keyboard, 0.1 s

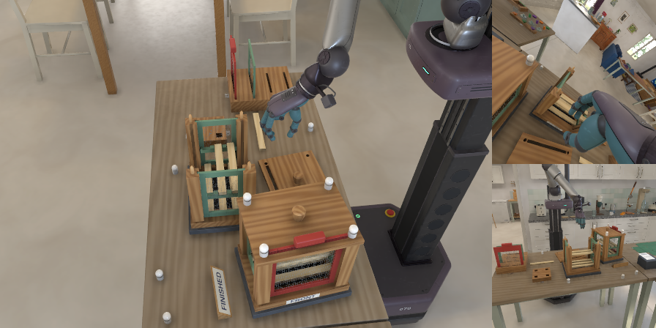R 93 791 879, 0 100 1, -100 0 -10, 32, tips 15 23 125, 24 71 126, 6 70 125, -10 40 66, -22 39 59. Base. Camera 1915, 0 72 70, 100 0 0

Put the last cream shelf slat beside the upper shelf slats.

> a3 f8 w22
